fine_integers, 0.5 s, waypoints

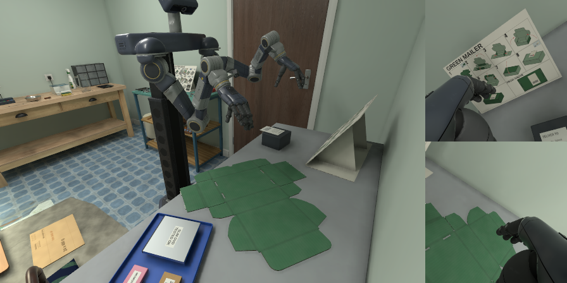R 471 -185 1032, 6 -3 -100, 96 -27 7, 96, tips 15 -12 123, 21 106 124, 4 106 125, -13 107 122, -28 104 102. L 537 220 1099, 0 0 -100, -100 0 0, 96, tips 15 12 123, 21 -106 124, 4 -106 125, -13 -107 122, -28 -104 102. Base. Camera 792 -818 1305, -52 73 -44, 83 55 -5
47070,-18470,103162,24560,18590,436,9600,1496,-1202,12307,2112,10564,12424,394,10633,12532,-1255,10668,12163,-2816,10436,10223,53724,22038,109878,22190,-22196,9,9600,1509,1201,12308,2107,-10567,12423,400,-10620,12530,-1252,-10689,12155,-2812,-10437,10222,0,0,0

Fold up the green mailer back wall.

42976,-17155,93468,27616,15817,-2388,9600,1492,-1200,12307,2112,10562,12425,393,10631,12533,-1256,10666,12164,-2816,10434,10224,53721,22011,109850,22198,-22203,5,9600,1509,1201,12308,2107,-10567,12423,399,-10620,12530,-1252,-10689,12155,-2812,-10437,10222,-1,0,0
